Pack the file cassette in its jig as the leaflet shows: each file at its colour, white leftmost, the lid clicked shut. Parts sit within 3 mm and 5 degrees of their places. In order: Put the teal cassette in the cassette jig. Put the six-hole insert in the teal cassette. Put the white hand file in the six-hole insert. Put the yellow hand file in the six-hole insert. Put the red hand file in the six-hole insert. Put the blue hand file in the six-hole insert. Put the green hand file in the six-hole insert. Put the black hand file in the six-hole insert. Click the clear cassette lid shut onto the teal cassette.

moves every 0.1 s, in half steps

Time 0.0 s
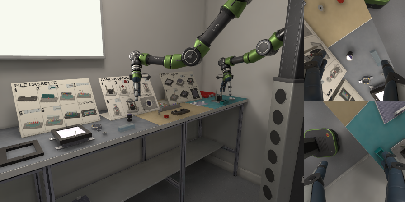C512 R648558616500600500495500600126t500425646i512574647m488574647e688478561 L480549529500600500505500400126t500575645i512426647m488426647e560491514

R504498497t500501500i500499500m500499500 L502498498
R510502501502500502500t500509500i500495500m500495500
R521508505507498505500t500505500
R542520510516496512500t500504500i500496500m500496500
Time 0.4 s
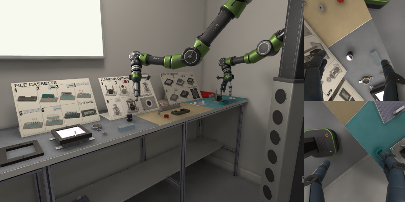C512 R649559616499600501494499600121t500431646i512569647m488569647e689479560 L480549529500600500505500400126t500575645i512426647m488426647e560491514

R567530515523492519500t500503500i500496500m500496500 L504496497
R593534515531488522500i500496500m500496500
R613530513536484523500t500503501i500498501m500498501
R626522505539480521500t500512502i500491502m500491502
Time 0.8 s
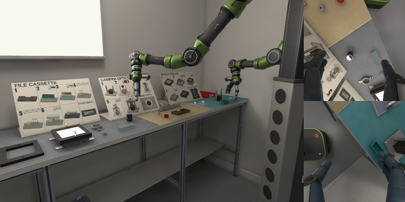C512 R663564620486597517489481598113t500435646i512565648m488565648e700492550 L480549529500600500505500400126t500575645i512426647m488426647e560491514

R637512495539476517500t500503500i500497500m500497500
R641500484538474511500t500509501i500492501m500492501
R646492478535472505500t500495498i500505498m500505498
R645484470534472497500t500494498i500504498m500504498
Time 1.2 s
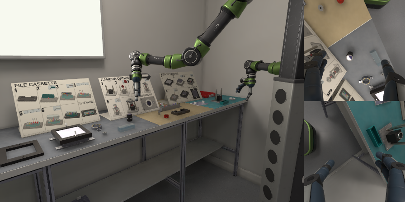C512 R685564619476591534477461589104t500440647i512561648m488561648e714503533 L480549529500600500505500400126t500575645i512426647m488426647e560491514

R645478466531472494500
R644472462529472490500
R642470460524470487500i500501500m500501500
R642468458522470481500
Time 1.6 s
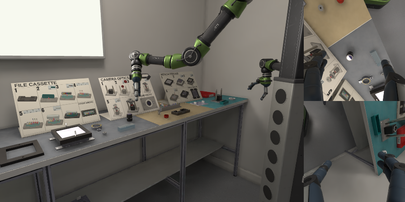C512 R708560613473586544461449577112t500435645i512564646m488564646e721508518 L480549529500600500505500400126t500575645i512426647m488426647e560491514

R640466458519470477500
R635464457517472473500
R629464458515472474500
R610470463511476474500
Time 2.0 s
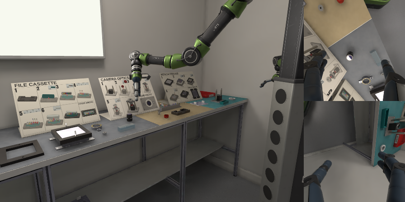C512 R727555608476585547445448565112t500435645i512564646m488564646e723510507 L480549529500600500505500400126t500575645i512426647m488426647e559491514

R585476470507482479500
R556484482504488485500
hold
hold
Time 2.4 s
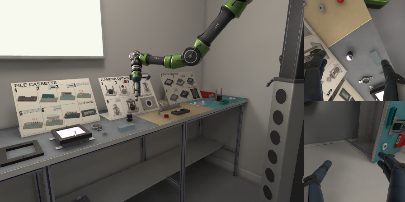C512 R739552604480585548434452558112t500435645i512564646m488564646e724510503 L480549529500600500505500400126t500575645i512426647m488426647e559491514

hold
R502500498
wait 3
R504500497
hold
hold
R504498497
hold
hold
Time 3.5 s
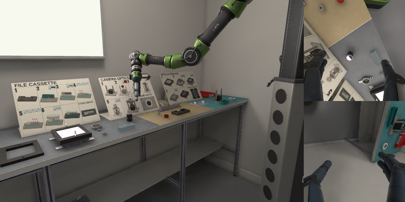C512 R739552604481585548434452558112t500435645i512564646m488564646e724510503 L480549529500600500505500400126t500575645i512426647m488426647e559491514

hold
R502500498 B500501501
B501504507
B503511517
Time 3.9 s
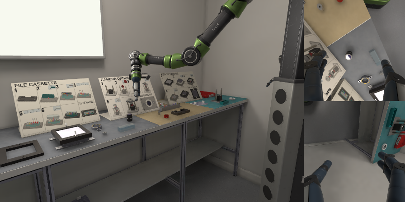C512 R737552605480585548434452557112t500435645i512564646m488564646e723510504 L479548526500600500507500400126t500575645i512426647m488426647e559491513

B505519529
B506527540
B507534550
B509540559
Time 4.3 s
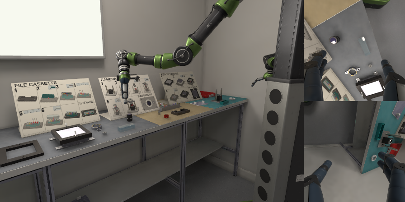C512 R708552614474585545427452549112t500435645i512564646m488564646e709510511 L462548505500600500519500402126t500575645i512426647m488426647e545491503

B510545567
B510549574
B509552578
B510554581
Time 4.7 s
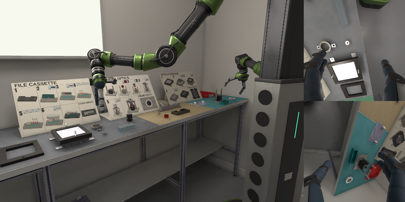C512 R657552622465585538418452532112t500435645i512564646m488564646e681510521 L440549462500600500539500408126t500575645i512426647m488426647e522491479

B510555582
B510555582
B510553579
B510550575
